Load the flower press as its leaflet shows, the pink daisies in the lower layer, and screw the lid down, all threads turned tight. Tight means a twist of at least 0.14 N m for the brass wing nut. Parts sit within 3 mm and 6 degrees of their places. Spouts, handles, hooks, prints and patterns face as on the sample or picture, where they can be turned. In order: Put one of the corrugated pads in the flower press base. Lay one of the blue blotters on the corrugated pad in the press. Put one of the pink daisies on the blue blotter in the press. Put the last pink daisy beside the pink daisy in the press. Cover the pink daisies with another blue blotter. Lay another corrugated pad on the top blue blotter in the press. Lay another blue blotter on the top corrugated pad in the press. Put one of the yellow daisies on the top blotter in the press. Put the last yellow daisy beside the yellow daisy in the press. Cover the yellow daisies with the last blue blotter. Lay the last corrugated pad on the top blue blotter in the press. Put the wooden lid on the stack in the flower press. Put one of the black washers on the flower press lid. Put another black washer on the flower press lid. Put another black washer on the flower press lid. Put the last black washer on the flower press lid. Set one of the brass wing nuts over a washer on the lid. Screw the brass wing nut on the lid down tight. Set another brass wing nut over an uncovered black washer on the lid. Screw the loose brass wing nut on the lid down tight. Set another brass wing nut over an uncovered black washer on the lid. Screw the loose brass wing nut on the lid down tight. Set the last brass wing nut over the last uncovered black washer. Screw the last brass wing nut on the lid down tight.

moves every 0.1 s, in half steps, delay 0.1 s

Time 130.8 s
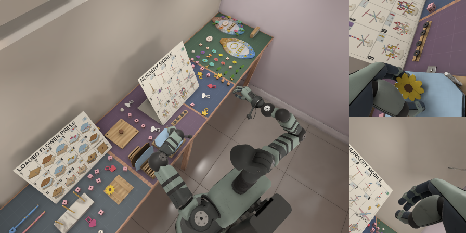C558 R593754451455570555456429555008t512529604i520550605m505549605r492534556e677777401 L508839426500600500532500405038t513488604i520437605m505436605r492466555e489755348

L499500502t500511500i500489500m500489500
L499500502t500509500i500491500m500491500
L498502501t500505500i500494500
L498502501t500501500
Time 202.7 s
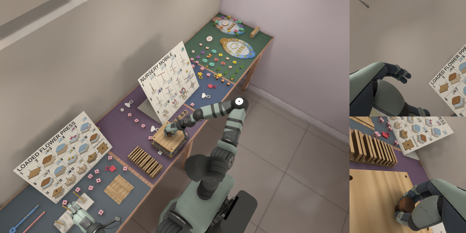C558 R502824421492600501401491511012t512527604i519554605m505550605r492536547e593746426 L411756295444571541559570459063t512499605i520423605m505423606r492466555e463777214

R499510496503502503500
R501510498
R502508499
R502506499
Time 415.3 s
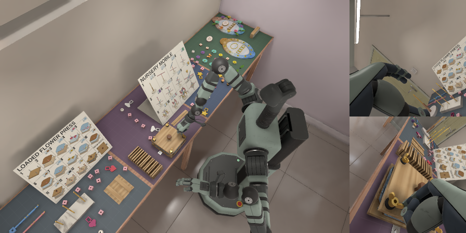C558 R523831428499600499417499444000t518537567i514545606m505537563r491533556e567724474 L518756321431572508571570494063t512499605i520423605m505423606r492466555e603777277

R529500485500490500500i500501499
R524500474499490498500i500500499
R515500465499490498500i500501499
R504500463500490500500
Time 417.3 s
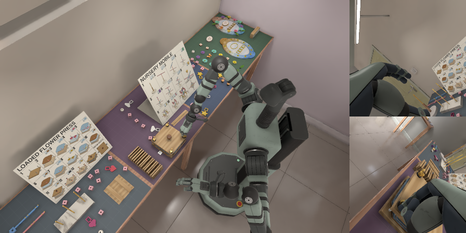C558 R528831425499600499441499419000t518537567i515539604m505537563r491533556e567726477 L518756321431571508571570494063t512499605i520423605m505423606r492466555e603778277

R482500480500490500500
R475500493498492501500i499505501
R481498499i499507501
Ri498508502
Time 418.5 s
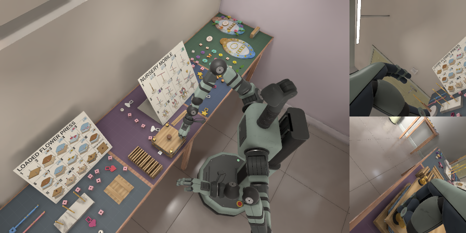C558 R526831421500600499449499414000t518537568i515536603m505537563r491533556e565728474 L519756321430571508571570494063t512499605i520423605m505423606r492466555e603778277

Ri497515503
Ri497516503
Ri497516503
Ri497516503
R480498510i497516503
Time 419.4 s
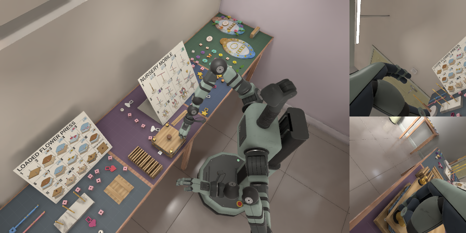C558 R526831421500600499449499414000t518537567i514541605m505537563r491533556e565727475 L518756321430571508571570494063t512499605i520423605m505423606r492466555e603777277

R481496507
R470496511i497511501
R461496516i497511501
R458496520i497511501
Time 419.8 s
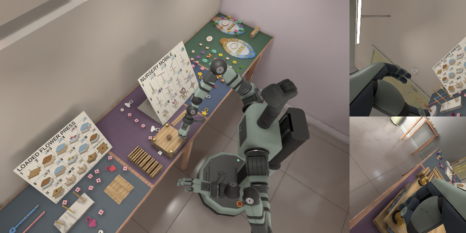C558 R525831421501600499450500413000t518537567i514543605m505537563r491533556e565728475 L519756321430571508571570494063t512499605i520423605m505423606r492466555e603778277

R460496520
hold
hold
hold
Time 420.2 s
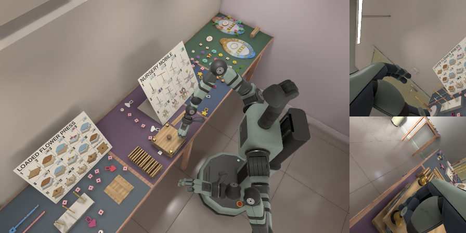C558 R525831421502600499451500413000t518537567i515541605m505537563r491533556e564729475 L520756321430571508571570494063t512499605i520423605m505423606r492466555e604777277

R481496512
R495496506
R502494501
R504490501
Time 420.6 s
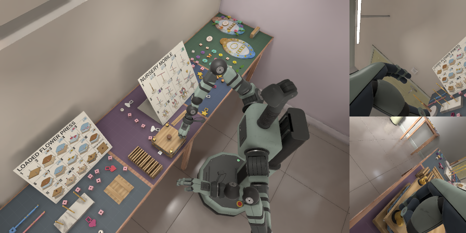C558 R525831421500600499450499414000t518537567i514544606m505537563r491533556e565728475 L518756321430571508571570494063t512499605i520423605m505423606r492466555e603777277

R506480500i497509501
R507468502i497509501
R501464510i497508500
R498470515i499500499
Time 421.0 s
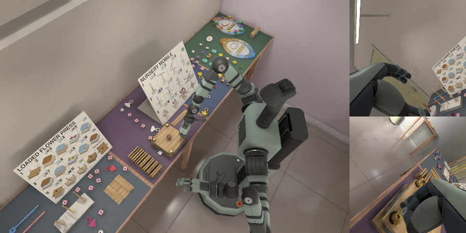C558 R526826422499600499449499414000t518537567i513549607m505537563r491533556e567724475 L518756321431572508571570494063t512499605i520423605m505423606r492466555e603778278

R498484513i501493498e509496516
R500494506i501492498e503502510
Ri501495499
hold
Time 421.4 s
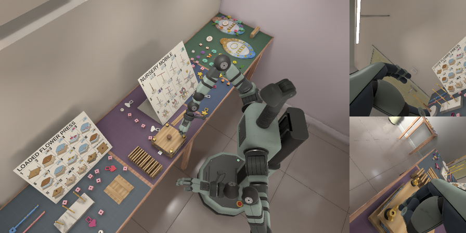C558 R526823423499600499449499414000t518537567i514540605m505537563r491533556e570723477 L518756321431571508571570494063t512499605i520423605m505423606r492466555e603778277

R504496499
R506488498
R510474497
R515450494
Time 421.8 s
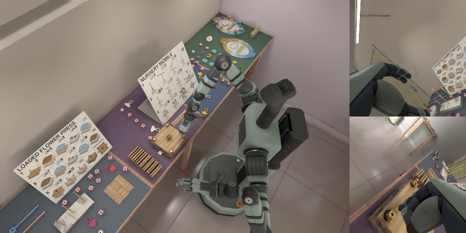C558 R526822423499600500449499414000t518537567i515540605m505537563r491533556e571722477 L518756321431571508571570494063t512499605i520423605m505423606r492466555e603778277

R520432490
R523422487
R521424488
R516442491
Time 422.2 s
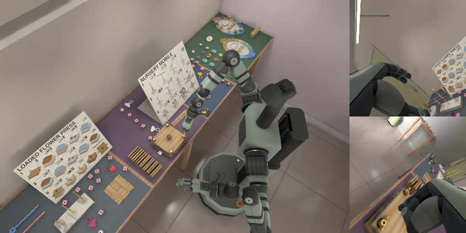C558 R530808420499600499449499414000t518537567i515540605m505537563r491533556e580714477 L518756321430571508571570494063t512499605i520423605m505423606r492466555e603778277

R512464497
R506482498
hold
hold
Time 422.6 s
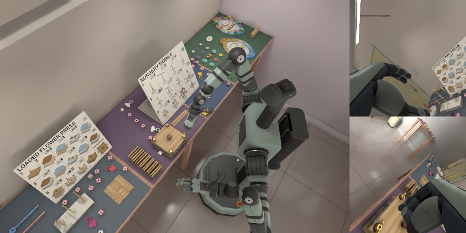C558 R532801419499600499449499414000t518537567i515540605m505537563r491533556e586710477 L518756321431571508571570494063t512499605i520423605m505423606r492466555e603778277

hold
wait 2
R504500505
hold
hold
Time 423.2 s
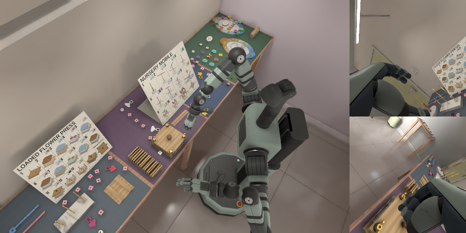C558 R532801419499600499449499414000t518537567i515540605m505537563r491533556e586710477 L518756321431571508571570494063t512499605i520423605m505423606r492466555e603778277

hold
Rt499500502i500503501
Rt499498515i499515503m500500509
Rt497484532i501529503m499507526
Rt496464534i503536501m499531539
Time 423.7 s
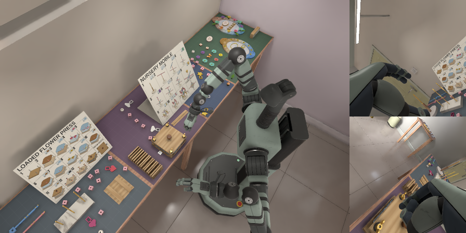C558 R532801419499600499449499414000t517537577i514548607m505536569r491533556e586710477 L518756321431571508571570494063t512499605i520423605m505423606r492466555e603778277

Rt496456520i505532498m500550531
Rt498469505m501538515
Rt499485498i503514496m501523501
Rt500493498m501510499
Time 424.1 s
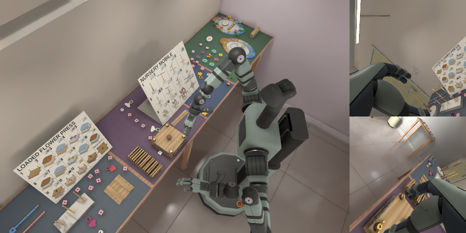C558 R532801419499600499449499414071t513496605i518580607m504579606r491533556e586710477 L518756321431571508571570494063t512499605i520423605m505423606r492466555e603778277

Ri501507498
hold
hold
hold
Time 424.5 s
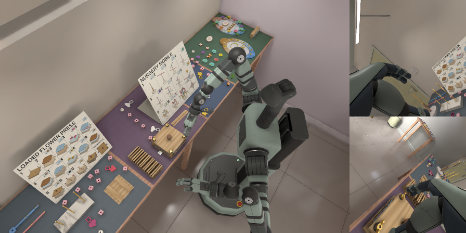C558 R532801419499600499449499414081t513489603i520589605m505589605r491533556e586710477 L518756321431571508571570494063t512499605i520423605m505423606r492466555e603778277

hold
hold
hold
hold
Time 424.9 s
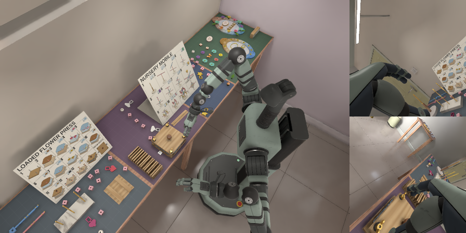C558 R532801419499600499449499414081t513489603i520589604m505589605r491533556e586710477 L518756321431571508571570494063t512499605i520423605m505423606r492466555e603778277

hold
hold
hold
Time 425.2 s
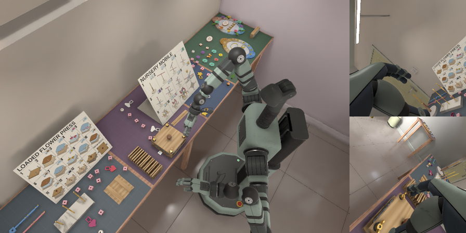C558 R532801419499600499449499414081t513489603i520589604m505589605r491533556e586710477 L518756321431571508571570494063t512499605i520423605m505423606r492466555e603778277

hold
hold
hold
hold
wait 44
done
